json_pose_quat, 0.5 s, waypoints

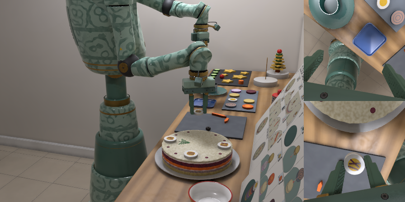R 288 -420 957, 1 0 -100, -100 5 -1, 36. L 412 -11 1072, 0 0 -100, 0 -100 0, 110. Base. Camera -25 -1534 1391, 12 94 -32, 99 -14 -3
{"right": {"position": [0.288, -0.420, 0.957], "rotation": [0.003, -0.691, 0.723, -0.004], "gripper": 0.036}, "left": {"position": [0.412, -0.011, 1.072], "rotation": [0.000, 1.000, 0.000, 0.000], "gripper": 0.110}, "base": [0.000, 0.000, 0.000]}

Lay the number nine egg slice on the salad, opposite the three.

{"right": {"position": [0.276, -0.508, 0.949], "rotation": [0.000, -0.745, 0.667, -0.002], "gripper": 0.033}}
